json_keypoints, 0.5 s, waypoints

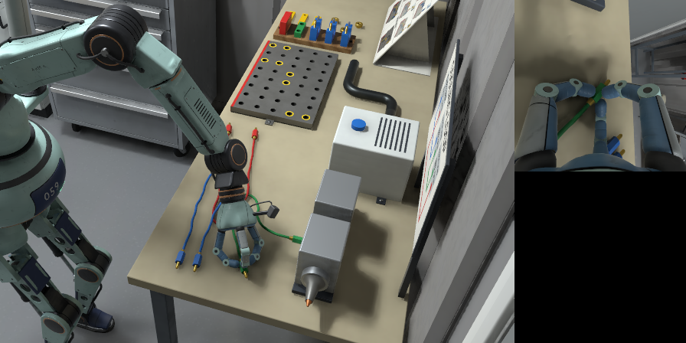R 631 -107 11, 37 -59 -72, -56 -76 34, 14, tips 0 -17 133, 10 6 133, -14 9 133. Base. Camera 839 -857 1053, -18 70 -69, 96 28 4
{"arm": {"points": [586.2, -35.9, 97.3, 640.3, -94.1, 5.7, 621.5, -119.7, 17.1], "thumb": [0.0, -16.7, 133.1], "index": [10.0, 5.5, 132.6], "middle": [-13.9, 9.1, 132.5]}, "base": [0.0, 0.0, 0.000]}

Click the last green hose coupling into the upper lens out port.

{"arm": {"points": [586.2, -35.4, 96.5, 636.1, -99.0, 7.3, 624.8, -114.1, 14.0], "thumb": [0.0, -12.6, 130.4], "index": [4.0, 1.7, 129.3], "middle": [-9.7, 5.9, 129.3]}, "base": [0.0, 0.5, 0.001]}
